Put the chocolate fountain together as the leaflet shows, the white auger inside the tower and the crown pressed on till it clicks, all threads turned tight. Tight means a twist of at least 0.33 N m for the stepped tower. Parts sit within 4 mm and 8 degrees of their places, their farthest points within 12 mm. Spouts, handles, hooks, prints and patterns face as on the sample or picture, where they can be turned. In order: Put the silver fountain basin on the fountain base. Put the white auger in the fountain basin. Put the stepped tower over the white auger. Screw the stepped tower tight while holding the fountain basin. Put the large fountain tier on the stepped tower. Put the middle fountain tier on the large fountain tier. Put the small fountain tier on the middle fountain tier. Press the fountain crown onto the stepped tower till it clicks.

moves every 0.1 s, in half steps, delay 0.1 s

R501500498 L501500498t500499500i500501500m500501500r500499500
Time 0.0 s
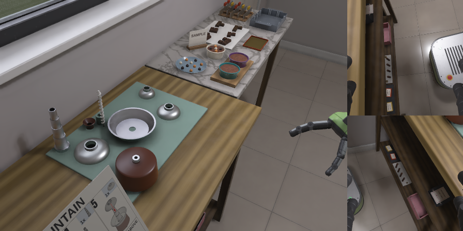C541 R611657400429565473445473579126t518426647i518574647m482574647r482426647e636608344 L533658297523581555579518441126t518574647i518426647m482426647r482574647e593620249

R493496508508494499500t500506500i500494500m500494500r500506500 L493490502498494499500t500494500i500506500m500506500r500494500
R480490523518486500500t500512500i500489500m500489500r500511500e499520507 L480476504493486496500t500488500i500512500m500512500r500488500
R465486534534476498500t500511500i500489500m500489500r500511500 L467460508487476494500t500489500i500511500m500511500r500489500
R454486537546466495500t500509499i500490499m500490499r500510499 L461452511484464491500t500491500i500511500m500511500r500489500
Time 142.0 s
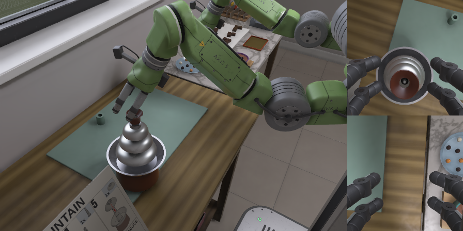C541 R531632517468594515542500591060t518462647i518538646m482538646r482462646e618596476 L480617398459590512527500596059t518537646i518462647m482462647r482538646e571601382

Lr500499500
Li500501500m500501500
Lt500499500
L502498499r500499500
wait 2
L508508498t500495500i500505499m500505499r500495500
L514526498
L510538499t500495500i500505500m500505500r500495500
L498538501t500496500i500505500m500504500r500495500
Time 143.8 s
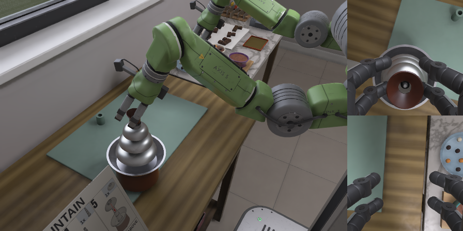C541 R531632517468594515542500591060t518462647i518538646m482538646r482462646e618596476 L480625398459590512527500596030t518523646i518477646m482476646r482522647e573605382

Lt500496500i500504500m500504500r500495500
Lt500496500i500504500m500504500r500500499
Lt500496500i500504500m500499500r500501499
Lt500496500i500504500m500499500
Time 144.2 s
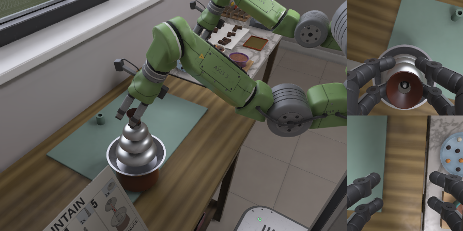C541 R531632517468594515542500591060t518462647i518538646m482538646r482462646e618596476 L480625398459590512527500596020t518518646i518481646m482478647r482521647e573605382

Lt500496500i500504500
Lt500496500i500504500
Lt500496500i500504500r500501500
Lt500496500i500504500
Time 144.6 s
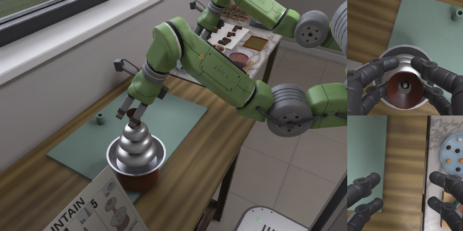C541 R531632517468594515542500591060t518462647i518538646m482538646r482462646e618596476 L480626398459590512527500596011t518513646i518486646m482478647r482522646e573605382

L504496501t500496500i500504500
L504492499t500496500i500504500
L502492499t500496500i500505500
L502494499t500496500i500505500
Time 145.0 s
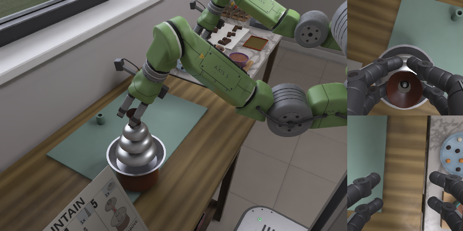C541 R531632517468594515542500591060t518462647i518538646m482538646r482462646e618596476 L480625398459590512527500596001t518508646i518490646m482477647r482523646e573605382

Li500505500
Lt500496498i500507497m500508498r500492498
Lt500499500i500502499m500501500r500500501
Lt500498500i500503499r500500501
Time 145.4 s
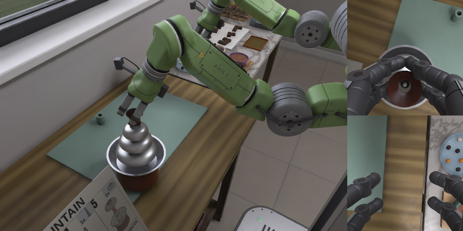C541 R531632517468594515542500591060t518462647i518538646m482538646r482462646e618596476 L480624398459590512527500596000t518506647i518493647m482478647r482522647e573604382

Lt500497499i500506498m500504499r500497499
Lt500496498
Lt500501499i500502498m500502499r500499499
Lt500517501i500485501m500491500r500509500
Lt500531501i500469501m500481501r500519501
Lt500532500i500466500m500480501r500520501
